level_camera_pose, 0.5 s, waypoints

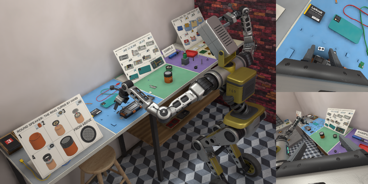R 485 760 1998, -93 34 -16, -17 0 99, 110. L -281 1063 1547, -47 85 25, 47 0 88, 46. Base. Camera 1125, -7 53 84, 99 13 0
R621690750407534484483500599110 L430766637453585525547500588046 B500500500

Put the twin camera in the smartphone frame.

R621690750407533484483500598110 L428768638455587523545500589046
